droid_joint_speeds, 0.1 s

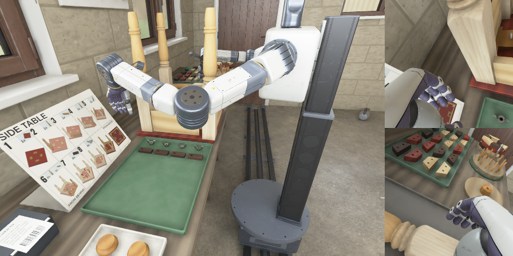R joints 57 52 -54 82 30 -90 104, 650 -462 879, 25 5 -97, 21 -98 0, 74, tips 15 2 124, 21 91 126, 4 91 125, -12 91 121, -27 92 108. L joints 60 56 -41 75 87 -81 -20, 606 384 952, -16 -9 -98, -83 55 9, 32, tips 15 -23 124, 21 -70 125, 4 -70 125, -12 -71 121, -28 -73 109. Torso joints 646. Base. Camera 16 981 1284, 39 -79 -47, -90 -43 -3

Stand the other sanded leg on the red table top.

[-0.10, -0.10, -0.04, -0.20, -0.09, 0.20, 0.03, 0.23, 0.000, 0.000, 0.000, 0.000, 0.000, 0.000, 0.000, 0.000, 0.000, 0.000, 0.000, 0.000, 0.000, 0.000, 0.000, 0.01, -0.01, 0.00, -0.01, 0.00, 0.00, -0.01, 0.67, 0.000, 0.000, 0.000, 0.000, 0.000, 0.000, 0.000, 0.000, 0.000, 0.000, 0.000, 0.000, 0.000, 0.000, 0.000, -0.001, 0.000, 0.000, 0.00]
